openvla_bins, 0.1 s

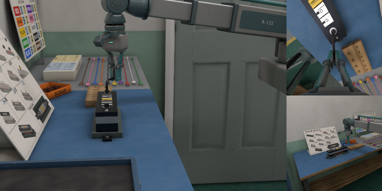R -87 -62 1221, 0 97 26, -91 -10 40, 5. Base. Camera 1217, 0 -97 -25

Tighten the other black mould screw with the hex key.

128 127 128 128 127 127 0 128 128 128
